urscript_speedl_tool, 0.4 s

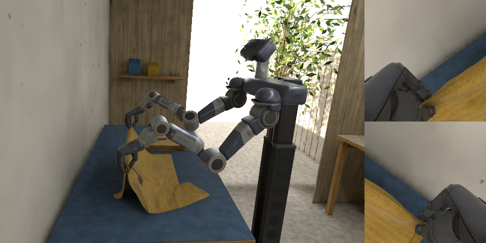R -286 503 1731, -12 99 -1, -98 -12 -13, 0, tips 16 35 125, 22 50 126, 5 51 126, -12 47 122, -28 49 110. L -205 503 1118, -12 99 -2, 98 12 13, 0, tips 15 -31 123, 21 -46 124, 3 -45 124, -12 -47 122, -27 -49 109. Base. Camera 1494, 2 25 97, 100 -7 0

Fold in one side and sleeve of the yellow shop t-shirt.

speedl(in_tool([0.009, 0.016, -0.122, -0.24, 0.00, -0.01]), a=5) # right
rq_move(255) # right
set_thumb([0.000, 0.000, 0.000]) # right
set_index([0.000, 0.000, 0.000]) # right
set_middle([0.000, 0.000, 0.000]) # right
set_ring([0.000, 0.000, 0.000]) # right
set_little([0.000, 0.000, 0.000]) # right
speedl(in_tool([-0.007, -0.018, -0.120, 0.23, 0.00, 0.00]), a=5) # left
rq_move(255) # left
set_thumb([0.000, 0.000, 0.000]) # left
set_index([0.000, 0.000, 0.000]) # left
set_middle([0.000, 0.000, 0.000]) # left
set_ring([0.000, 0.000, 0.000]) # left
set_little([0.000, 0.000, 0.000]) # left
set_base([0.000, 0.000, 0.000])
